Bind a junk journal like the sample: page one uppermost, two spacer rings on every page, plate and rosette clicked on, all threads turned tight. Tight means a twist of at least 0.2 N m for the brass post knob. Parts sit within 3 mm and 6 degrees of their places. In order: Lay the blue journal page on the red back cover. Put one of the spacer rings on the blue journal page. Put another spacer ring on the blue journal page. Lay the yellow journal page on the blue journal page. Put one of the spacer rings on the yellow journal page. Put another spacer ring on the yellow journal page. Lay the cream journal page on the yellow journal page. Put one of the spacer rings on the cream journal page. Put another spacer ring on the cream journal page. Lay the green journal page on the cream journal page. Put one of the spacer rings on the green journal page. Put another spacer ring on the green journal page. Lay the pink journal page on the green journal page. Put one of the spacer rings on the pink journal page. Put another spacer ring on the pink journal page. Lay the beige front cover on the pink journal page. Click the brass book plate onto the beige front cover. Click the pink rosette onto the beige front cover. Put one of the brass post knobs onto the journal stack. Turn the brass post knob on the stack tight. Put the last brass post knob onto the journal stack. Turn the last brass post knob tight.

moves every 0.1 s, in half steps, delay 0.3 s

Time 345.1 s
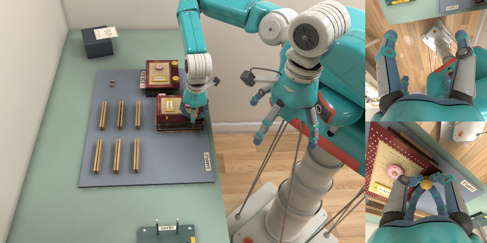C549 R516703436500600500478500402018t500484623i517500623m500515622r485500623e512635506 L552621359500600500435500576126t500573623i573500623m500427623r427500623e603587311

R504496500500616500500i472499482r527499481
R504496500500616500500
R503496499497618501500
R503496499497618501500i472499482m501473482r527499481
R502498501500618500500i471499482m501474483r527499482
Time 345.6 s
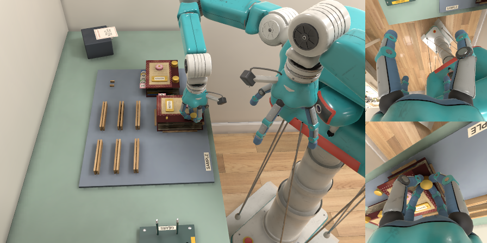C549 R516704436500600501404500474018t500484623i517500623m500515622r485500623e513638507 L552621359500600500435500576126t500573623i573500623m500427623r427500623e603587311

R502498501500618500500i472499482m501474482r527499482
R502496501500612500500i472499482m501474483r527499482
R502496501500572500500i471499482m501474483r527499482
Ri471499482m501474483r527499482
Ri471499482m501474483r527499482
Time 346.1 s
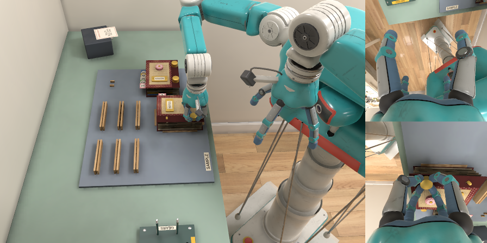C549 R516704436500600500431500573018t500484623i517500623m500515622r486500623e515643508 L552621359500600500435500576126t500573623i573500623m500427623r427500623e603587311

Ri471499482m501474483r527499482
Rt500517491i477499487m501479488r521499487
R502496501500494500500t500506498i492500497m500492497r508500497
R502496501500486500500t500499500i501500500m500501500r499500500
R502496501500482500500t500498500i502500500m500502500r498500500
R502498501500480500500t500497499i503500499m500503499r497500499
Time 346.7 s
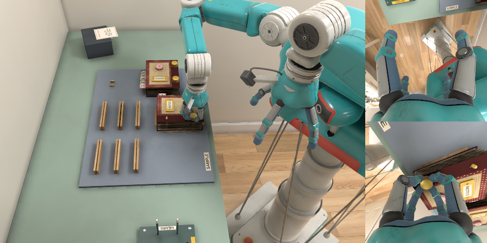C549 R516704436500600500456500590018t500484624i517500623m500516623r485500623e515645508 L552621359500600500435500576126t500573623i573500623m500427623r427500623e603587311

R502498501500470500500t500496499i503500499m500504499r496500499
R500498500500456500500t500495500i505500500m500506500r494500500
R500496500500430500500t500496500i504500500m500504501
R499496502500408500500t500498500i501500500
R501498503500398500500
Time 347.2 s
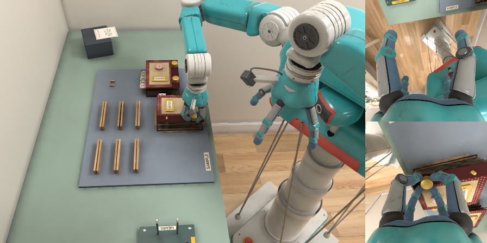C549 R516703436500600500440500580025t500480623i521500623m500519622r482500623e515644508 L552621359500600500435500576126t500573623i573500623m500427623r427500623e603587311

R502498501500396500500
R500496500499394502500
R500496500500394500500
R502498501500394500500
R502498501500394500500
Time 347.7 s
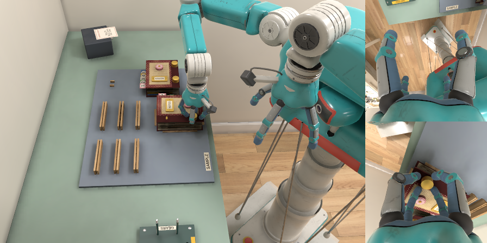C549 R516703436500600500401500512033t500477623i523500623m500523623r477500623e514640507 L552621359500600500435500576126t500573623i573500623m500427623r427500623e603587311

R502498501500396500500
R502498501500396500500
R500496500500394500500
R500496500500400500500
R500498500500438500500
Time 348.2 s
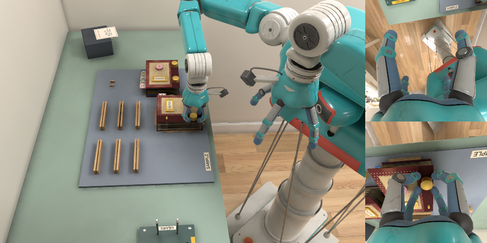C549 R516703436500600500434500424033t500477623i523500623m500523623r477500623e513636507 L552621359500600500435500576126t500573623i573500623m500427623r427500623e603587311

R502498501500478500500
hold
hold
R500498500502508501500t500505500i496500500m500495500r504500500
R499498497500516500500i495500500m500494500r505500500
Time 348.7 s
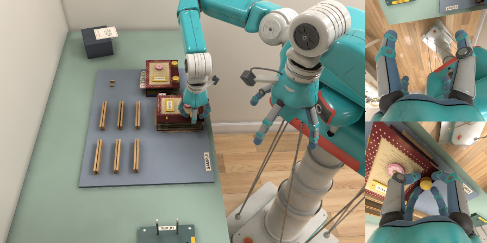C549 R516703436500600500495500400033t500477623i523500623m500523623r477500623e512634506 L552621359500600500435500576126t500573623i573500623m500427623r427500623e603587311

R499498497500516500500t500506500i495500500m500494500r505500500
R500498500500514500500t500506500i495500500m500494500r505500500
R500498500500514500500t500502500i495500500m500494500r505500500
R500498500499518502500t500500499i495500500m500498499r501500500
R500498500499528502500t500506497i494500497m500492496r507500497
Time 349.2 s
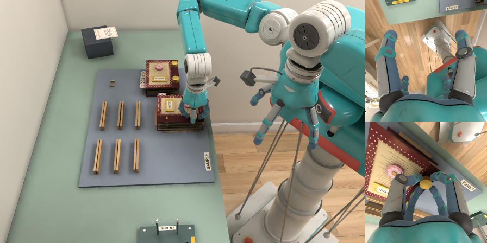C549 R516703435500600500487500401024t500481623i519500623m500518624r481500623e512635506 L552621359500600500435500576126t500573623i573500623m500427623r427500623e603587311

R501500503500544500500t500515493i483500491m500482490r518500491
R501500503500574500500t500522489i474500483m500473483r527500483
R501498503500600500500t500522487i473500482m500471481r529500481
R502498501498610499500t500520488
R502498501498614499500m500471480r527500482
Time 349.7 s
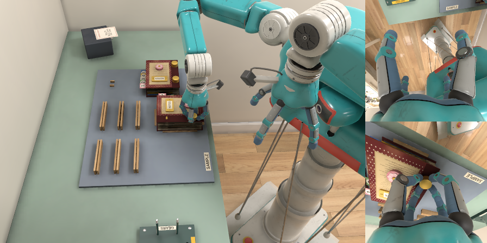C549 R516703435500600500464500407020t500482623i517500623m500516623r483500624e512636506 L552621359500600500435500576126t500573623i573500623m500427623r427500623e603587311

R502498501500614500500
R502498501500608500500
R502498501500570500500
hold
R502498501500506500500
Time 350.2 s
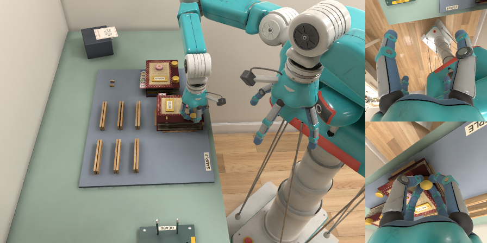C549 R516704435500600500403500477018t500485623i516500623m500516623r484500623e513639507 L552621359500600500435500576126t500573623i573500623m500427623r427500623e603587311

hold
Rt500515492i479500488m500477487r521500488
Rt500505498i492500497m500492497r508500497
Rt500499500i501500500m500501500r499500500
Rt500498500i502500500m500502500r498500500
Rt500497500i503500500m500503500r497500500
Rt500496499i504500499m500503499r497500499
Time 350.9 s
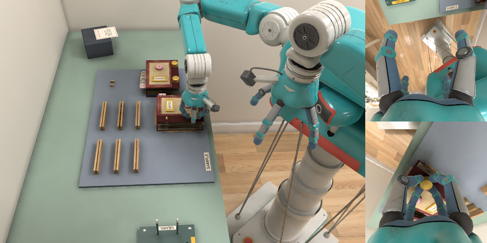C549 R516704435500600500400500507019t500484623i517500623m500517624r484500623e513640507 L552621359500600500435500576126t500573623i573500623m500427623r427500623e603587311

Rt500491500i509500500m500509499r491500500
Rt500493500i507500500m500508499r492500500
R500496500m500506500r494500500
R500486500m500502500
R502474501t500499500r499500500
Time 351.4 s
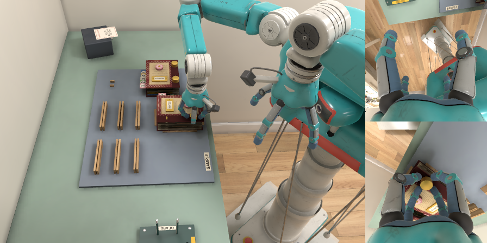C549 R516704435500600500400500508033t500476623i523500623m500523623r477500623e513640507 L552621359500600500435500576126t500573623i573500623m500427623r427500623e603587311

R502470501
R500474500
R500484500
hold
hold
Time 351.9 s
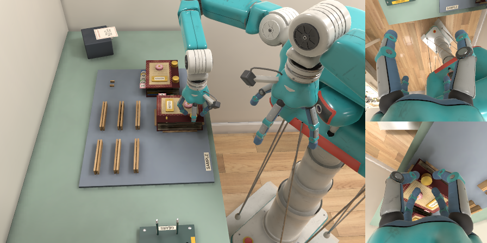C549 R516699435500600500400500508040t500473623i526500623m500527623r473500623e513637507 L552621359500600500435500576126t500573623i573500623m500427623r427500623e603587311

hold
Re504518502
Re510546507
R501498503e515562505
Re517568501
Re519572497
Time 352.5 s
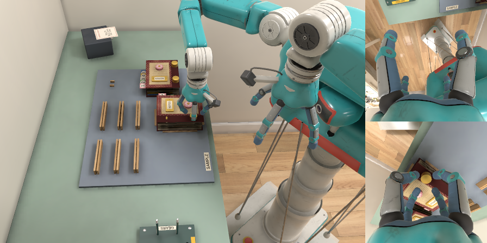C549 R516698435500600500400500508040t500473623i526500623m500527623r473500623e514640508 L552621359500600500435500576126t500573623i573500623m500427623r427500623e603587311

R502498501e521574492
Re523572488
R503498503500502500500e517548490
R502498501
hold
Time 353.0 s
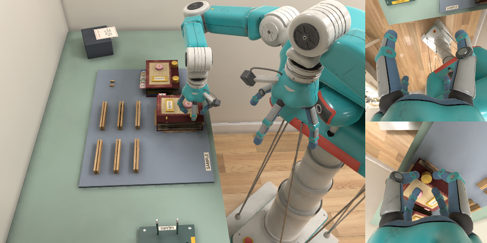C549 R516698435500600500400500508040t500473623i526500623m500527623r473500623e518655507 L552621359500600500435500576126t500573623i573500623m500427623r427500623e603587311

hold
hold
R502480505500492500500e490472507
R501464512500482500500e486438518
R499472526501462503500e495412535
R498494539500444504500e517422545
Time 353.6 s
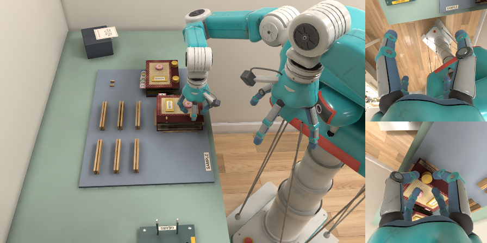C549 R516698435500600500400500509040t500473623i526500623m500527623r473500623e520662506 L552621359500600500435500576126t500573623i573500623m500427623r427500623e603587311

R498502534501452503500e521458536
R499502522501470503500e515482520
R499500513500480500500e508472512
R497500512500484500500e503446512
R498500514499484502500e504434511
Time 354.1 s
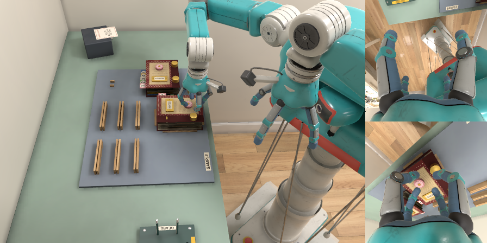C549 R516694443498600500404498472040t500473623i526500623m500527623r473500623e522644515 L552621359500600500435500576126t500573623i573500623m500427623r427500623e603587311

R500498515501484503500e503426508 Le500500500
R496496518500484504500e501380492
R499498513501480503500e494338464
R507502514501466503500e504410482
R507504525501452503500e526502525
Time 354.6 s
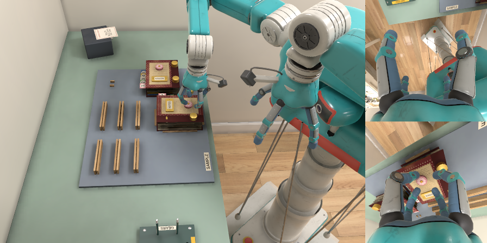C549 R515695446497600500409497459040t500473623i526500623m500527623r473500623e522631517 L552621359500600500435500576126t500573623i573500623m500427623r427500623e603587311

R501506542501444503500e544532550
R499506552503438503500e553518549
R499504552504430506500e557508545
R501506553505426504500e559514544
R500508555503426503500e568534545
